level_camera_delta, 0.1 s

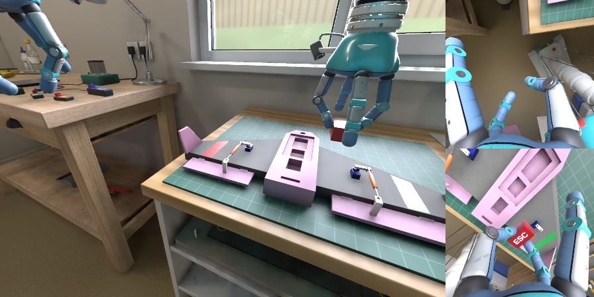R 195 106 292, -1 100 -1, 91 0 -42, 21, tips 0 -17 123, 88 0 115, 0 17 123, -88 0 115. L -240 36 240, 0 100 0, 98 0 20, 26, tips 0 20 123, 96 0 108, 0 -19 123, -93 0 111. Base. Head 2 28. Camera 232, 0 46 89, 100 0 0

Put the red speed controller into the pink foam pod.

R455508508501502500485t500503499i500500500m500496498r500500500 L500500500500500500499t500500500i500500500m500500500r497500497 B500500500 E500500
